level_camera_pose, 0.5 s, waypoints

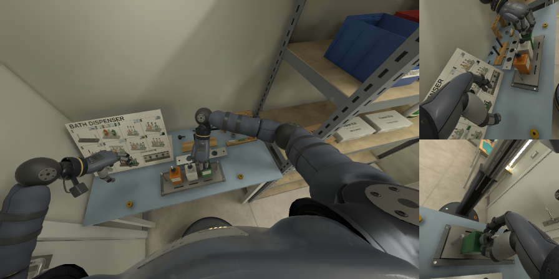R -20 596 286, 0 100 0, -13 0 -99, 27, tips 15 25 125, 24 66 126, 6 68 125, -10 40 66, -22 39 59. L -350 523 214, 0 100 0, -52 0 -85, 62, tips 15 -8 125, 24 -85 125, 6 -85 125, -10 -40 66, -21 -39 60. Base. Camera 738, 0 82 57, 100 0 0
R495649321500600500487500401027t500500500i500500500m500500500r500500500l500500500 L412631304500600500448500415062t500500500i500500500m500500500r500500500l500500500 B500500500

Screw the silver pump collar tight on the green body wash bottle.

R495649322500600500418500443009t501517496i498492498m500492497r500500495l501501497 L413631303500600500448500415062i500499500r500500499
